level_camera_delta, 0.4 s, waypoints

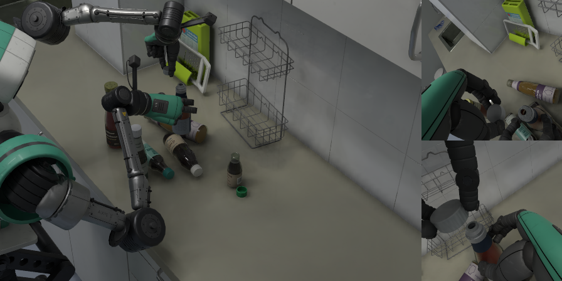R -76 1086 1567, 23 59 77, 96 1 -29, 35, tips 16 26 124, 24 74 125, 7 77 125, -10 43 56, -22 42 51. L -100 971 1569, 1 100 -1, 31 -1 -95, 22, tips 16 -26 124, 24 -63 126, 6 -64 125, -10 -43 56, -22 -41 51. Camera 1287, 1 61 79, 100 -1 0

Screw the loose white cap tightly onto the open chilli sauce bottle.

R497498504500501500486t506541481i498478494m499480493r500499500l501500501 L499499501502499500485t501487497i499507498m501506498r500500500l500500500
